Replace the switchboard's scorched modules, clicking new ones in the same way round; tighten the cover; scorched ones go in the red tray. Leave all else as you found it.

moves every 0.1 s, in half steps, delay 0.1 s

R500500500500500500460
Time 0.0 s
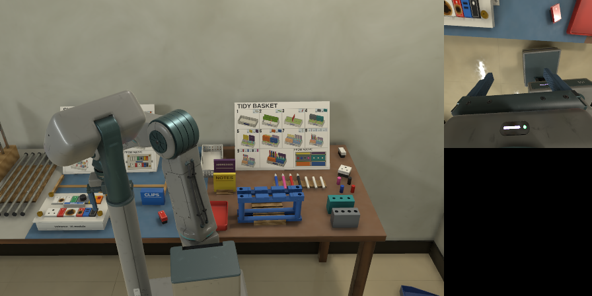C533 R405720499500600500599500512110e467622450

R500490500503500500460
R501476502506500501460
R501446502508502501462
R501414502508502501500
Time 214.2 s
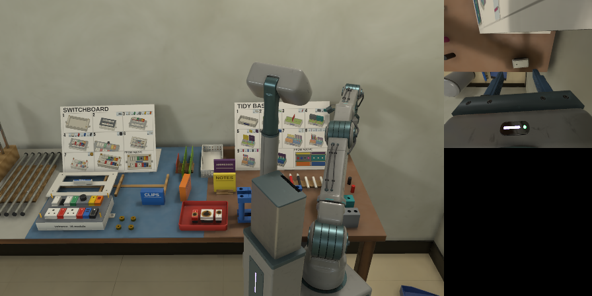C533 R632750639500600499493501600063e600691557

R498538504503498500500
R500516500
R502504499
hold
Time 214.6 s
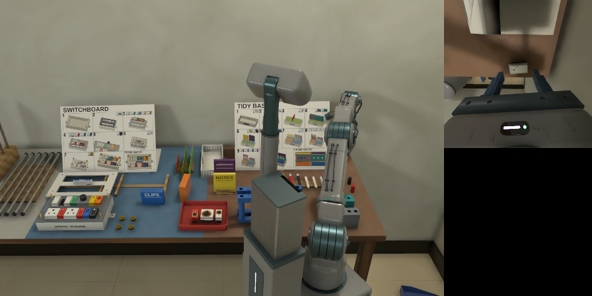C533 R632755639500600501492499600063e600691557

hold
R498514501
R500530503497502500500
R498540504
R500536503500500500500
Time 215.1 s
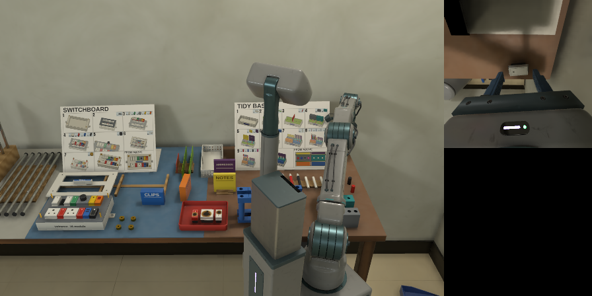C533 R632760640500600499493501600063e600693558

R500522500
hold
hold
R499498498500500500460
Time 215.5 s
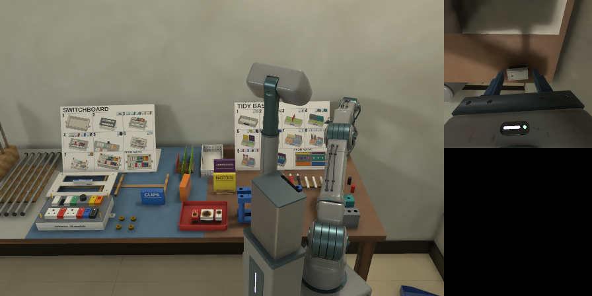C533 R632763640500600500492500600063e600693558

R499498498500500500460
R500500500500500500460
R500500500500500500490
R500500500500500500490
R500500500500500500490
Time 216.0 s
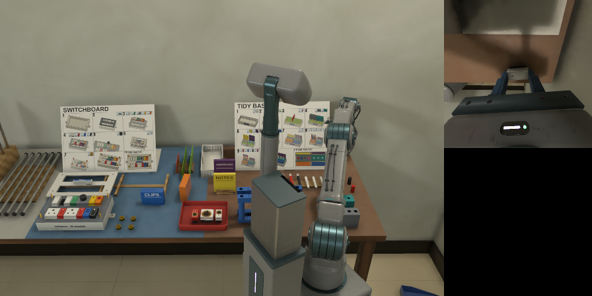C533 R632763640500600500492500600043e600693558

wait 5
R502486499500502500500
R500470497500508500500
R499442498500532500500
R496422495500562500500
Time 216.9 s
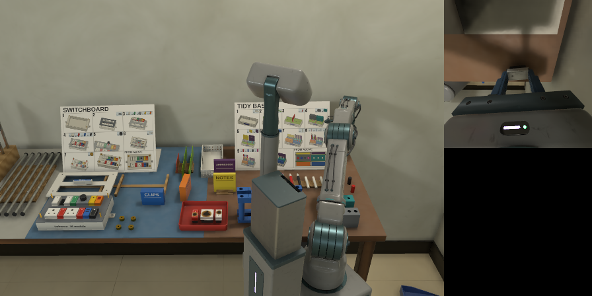C533 R632759639500600500496500600043e600692558

R492408483500590500500e477474488
R481408464500608500500
R469428440500616500500
R459456420500616500500
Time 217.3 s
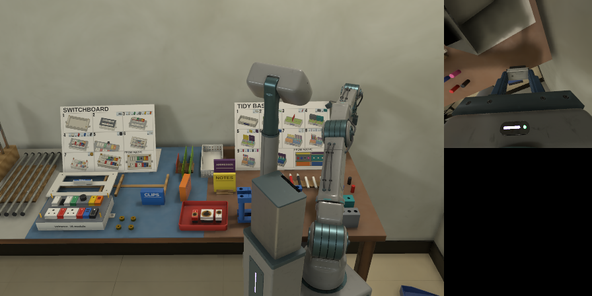C533 R630742635500600500557500582043e593682553

R450482409500616500500
R438494411500616500500e424422425
R427500420500618500500e423438431
R417500429500618500500e429450434
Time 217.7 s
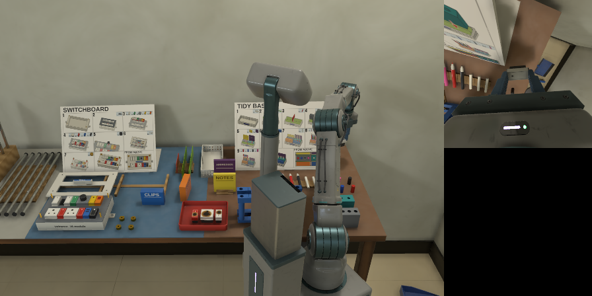C533 R619738618500600500599500516043e579665538

R408500443500618500500e435462442
R401500457498616501500e439472449
R396506471498616501500e439484462
R400518478500616500500e441492471
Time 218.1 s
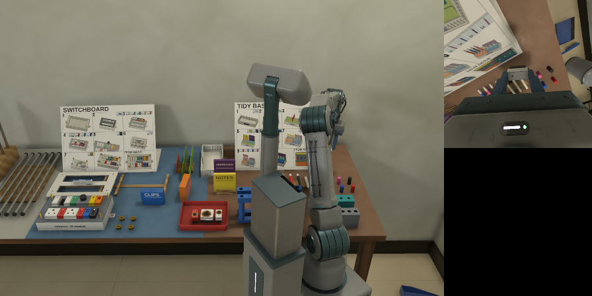C533 R600738607500600500580500440043e566659527

R416540485500618500500e443504487
R438558491501614502500e447512501
R468558495501596502500
R487540497500570500500
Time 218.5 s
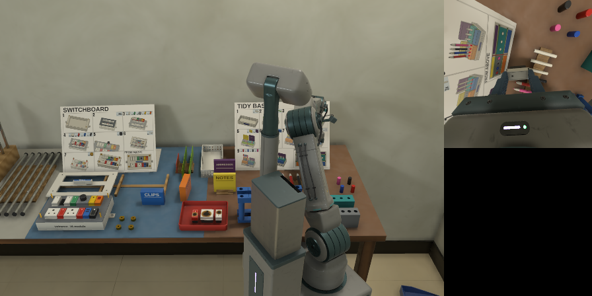C533 R585747605500600500514500401043e555661526

R499520498500538500500
R500506500500514500500
hold
hold
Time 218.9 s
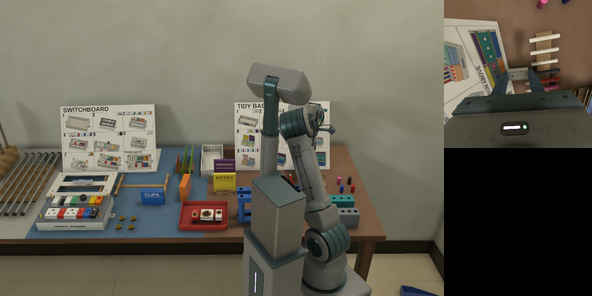C533 R584750604500600500490500401043e554662527

R500500500500500500500
B499500500
B496500499
B490500497
B484500495
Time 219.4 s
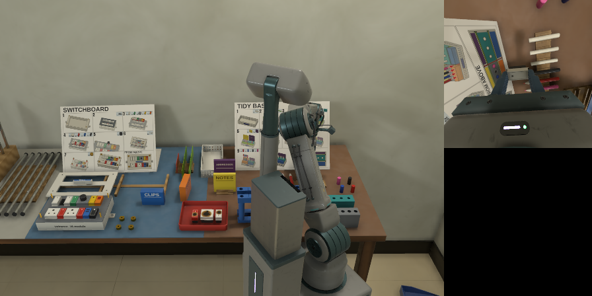C533 R583751604500600500489500401043e552662527

B479500493
B474500492
B469500490
B464500489
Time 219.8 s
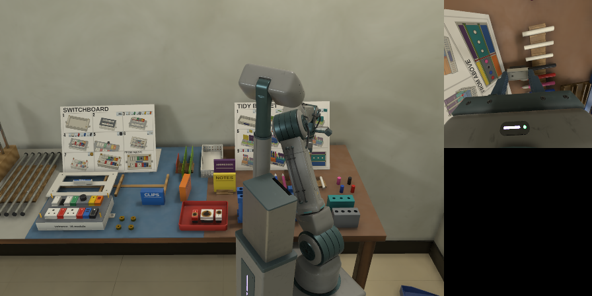C533 R578751600500600500488500401043e545662523

B460500487
B455501485
B450501484
B446501483
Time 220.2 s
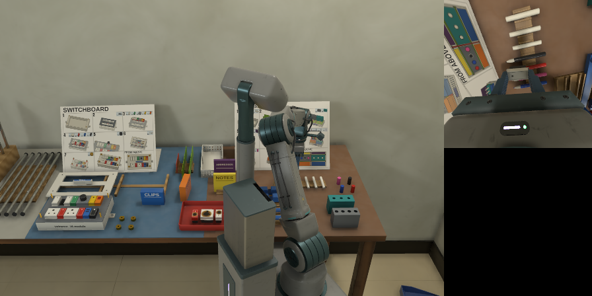C533 R568751592500600500484500401043e531662516

B442501484
B438501481
B434501480
B432501479
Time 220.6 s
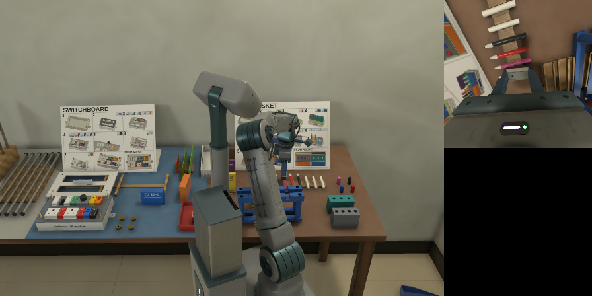C533 R552750581500600500479500402043e511662507

R502500499 B429502478
B427502476
B424502477
B422502478
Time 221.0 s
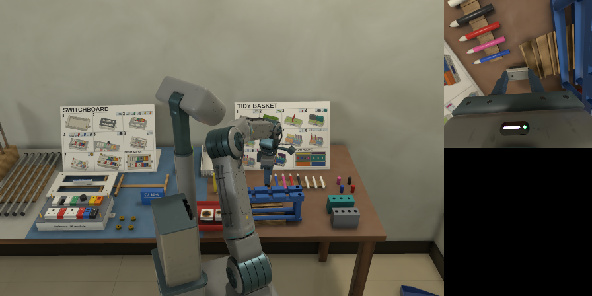C533 R534751570500600500473500404043e487662498

B420502477
B420502475
B419502475
B419502475
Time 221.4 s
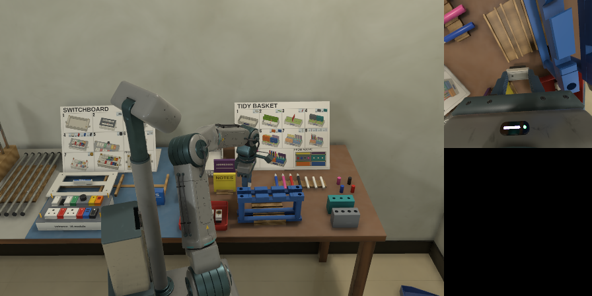C533 R511751558500600500466500406043e460662490

B418502475
B419502476
B419502475
B420502476
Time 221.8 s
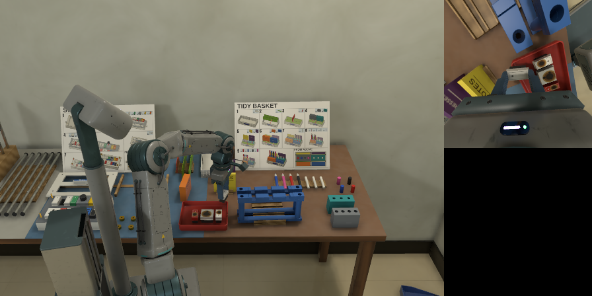C533 R488751548500600500460500408043e432662483

B421502476
B424502477
B426502478
B428502478
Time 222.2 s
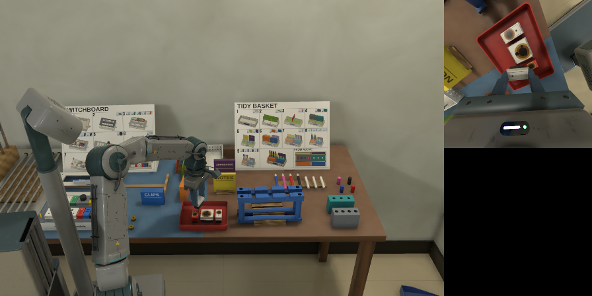C533 R465751540500600500454500411043e405662479

B430501480
B434501480
B437501481
B441501480
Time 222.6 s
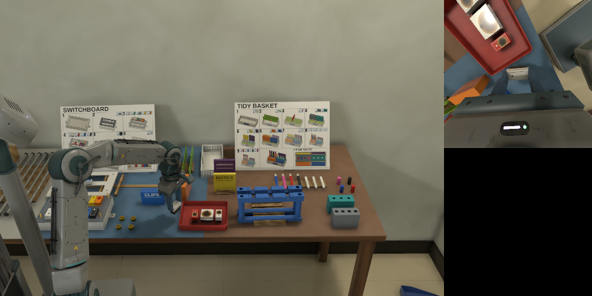C533 R443751534500600500449500414043e381662477

R500500500 B444501483
R498500501 B449501485
B453501485
B458501487
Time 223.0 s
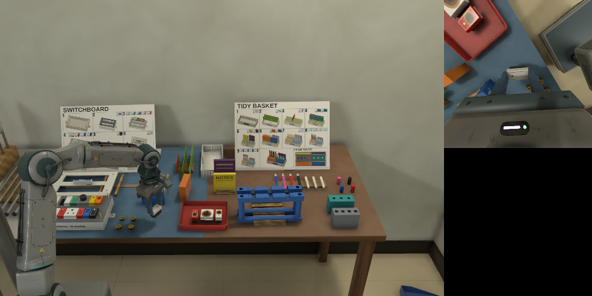C533 R427751530500600500444500417043e362662476

B462501489
B467501491
B472500493
B477500494
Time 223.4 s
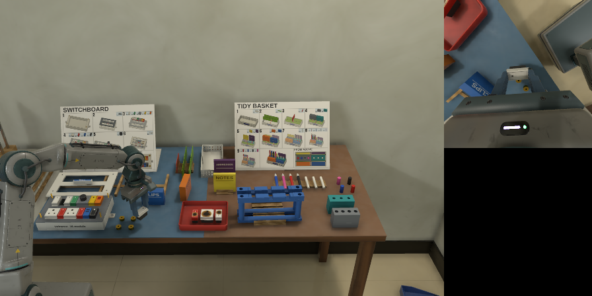C533 R415751528500600500442500419043e350662476

B483500495
B488500495
B494500496
hold
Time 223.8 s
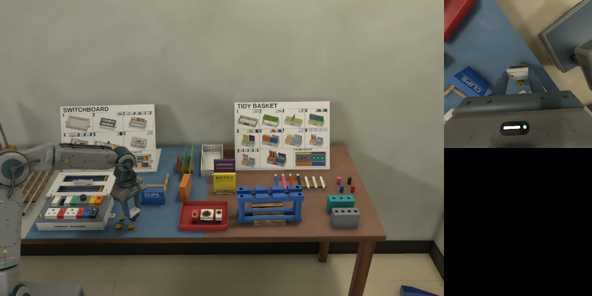C533 R410751528500600500441500419043e345662476

hold
hold
hold
hold
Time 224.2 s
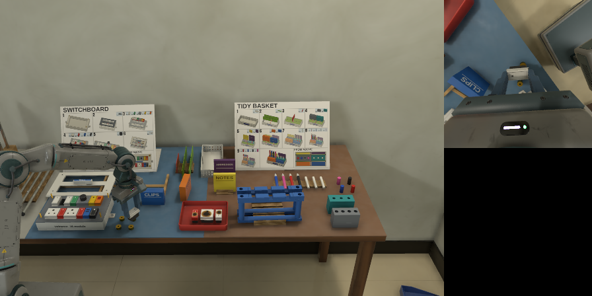C533 R410751527500600500441500419043e345662476

R496486501500498500500
R487470503500494500500
R457460514500488500500
R423460526500482500500
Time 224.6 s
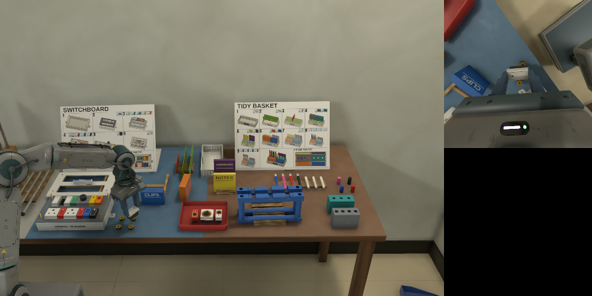C533 R409747528500600500443500418043e343660474

R388474539500474500500
R372488545500468500500
R363498547500460500500
R361500548500458500500
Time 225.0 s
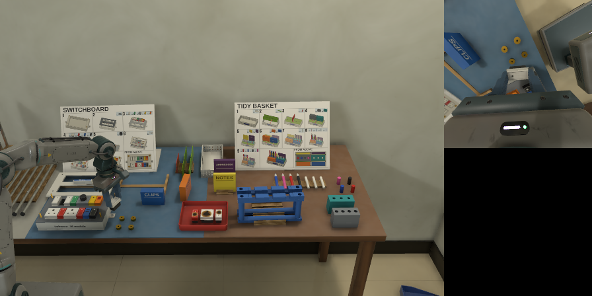C533 R386743536500600500459500409043e335657468

R361500548500458500500e483494485
R361500548500462503500e494496492
R363498547500468503500e493502501
R366504547501476502500e487508513
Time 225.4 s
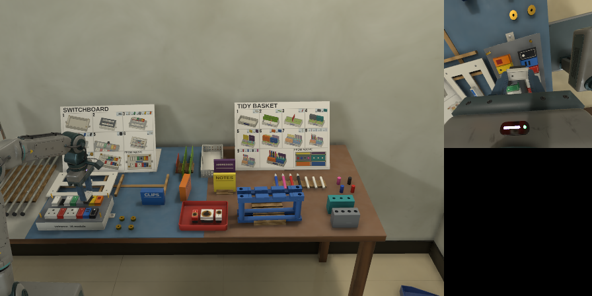C533 R359742546500600500486500401043e332656466

R380518543500484500500e489512522
R406532533500490500500e490514526
R445538518
R478536508501498502500
